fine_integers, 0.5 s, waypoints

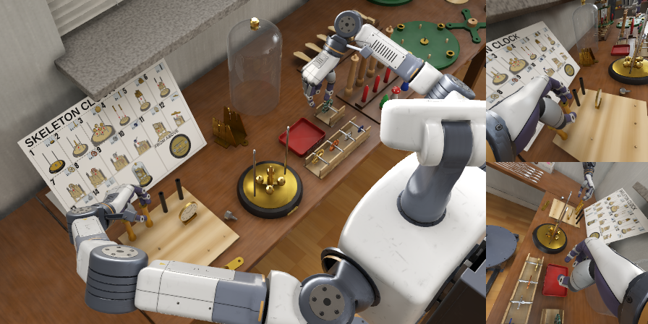R 510 -325 205, -17 5 -98, 26 97 0, 18, tips 15 24 124, 15 70 125, 7 43 74, -10 40 66, -21 39 59. L 617 231 145, -16 -39 -91, -70 70 -17, 29, tips 15 -24 124, 23 -69 125, 6 -69 125, -10 -40 66, -21 -39 60. Base. Camera -84 528 1322, 43 -40 -81, -70 -71 -2
50979,-32523,20451,-3816,-29396,-355,1782,1484,2379,12405,1501,7013,12532,660,4308,7436,-992,3991,6570,-2098,3893,5940,61746,23119,14487,10273,-26119,4445,2943,1508,-2443,12429,2340,-6857,12538,639,-6914,12482,-999,-4013,6649,-2086,-3931,5976,0,0,0

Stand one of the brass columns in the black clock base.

50980,-32525,20471,-3814,-29396,-356,1803,1501,2422,12408,1494,6904,12530,654,4316,7402,-995,3997,6587,-2066,3895,5940,65575,29131,14809,12720,-22654,4118,2961,1511,-2440,12436,2341,-6872,12538,639,-6861,12536,-988,-4018,6621,-2135,-3961,5946,-1,1,0
